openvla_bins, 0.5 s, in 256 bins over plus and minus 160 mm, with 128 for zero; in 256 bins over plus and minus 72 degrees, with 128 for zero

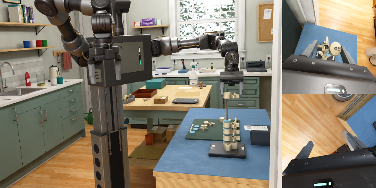R -135 -60 1186, 5 98 18, 74 -16 65, 110. L 434 -1 1463, -17 82 -54, -96 0 29, 74. Base. Camera 577, -5 -98 -18

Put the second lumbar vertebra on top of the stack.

128 128 128 128 128 128 255 131 199 140 128 128 128 149 128 128 128
